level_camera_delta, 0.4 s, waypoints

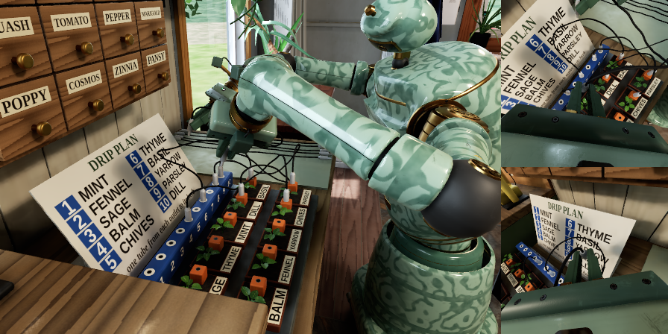R -140 285 826, -77 49 -40, -47 -3 88, 12. L -49 275 631, -35 75 56, 94 29 19, 12. Base. Camera 463, 0 44 90, 100 1 0

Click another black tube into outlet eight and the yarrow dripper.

R501499500500500500488 L501500500500500500489 B467520532
